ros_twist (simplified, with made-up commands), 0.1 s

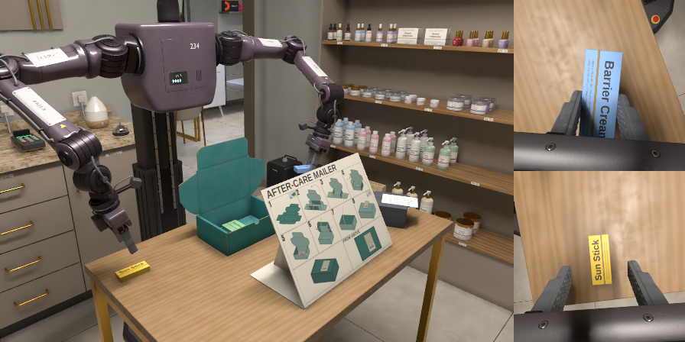R 342 -360 902, 1 29 -96, 100 -6 -1, 64. L 340 394 921, -11 -30 -95, -89 45 -4, 38. Base. Camera 1246 -743 1454, -68 64 -36, 69 73 0

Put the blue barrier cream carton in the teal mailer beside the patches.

right_twist: {linear: {x: 0.000, y: 0.000, z: 0.000}, angular: {x: 0.00, y: 0.00, z: 0.00}}
right_gripper: {position: 0.064}
left_twist: {linear: {x: 0.114, y: -0.198, z: 0.062}, angular: {x: -0.09, y: -0.07, z: -0.62}}
left_gripper: {position: 0.029}
cmd_vel: {linear: {x: 0.000, y: 0.000}, angular: {z: 0.00}}
